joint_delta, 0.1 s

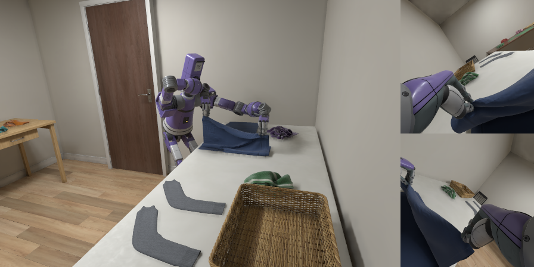R joints 160 15 -97 123 -99 109 -55, 451 -26 1006, 21 -15 -97, 87 -42 25, 0, tips 14 45 122, 21 48 125, 5 50 127, -12 47 122. L joints 106 31 -45 47 97 -55 -45, 760 188 900, 28 -34 -90, -67 60 -43, 0, tips 16 -37 124, 22 -50 125, 3 -47 125, -12 -47 122. Torso joints 288. Base. Camera 1892 -884 1393, -84 46 -30, 49 87 -5

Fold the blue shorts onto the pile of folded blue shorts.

R503568507502460483419500t506533481i497476487m500485491r500501500 L524481486481480501526500t505462480i496525486m502511493r500499500 B500500500
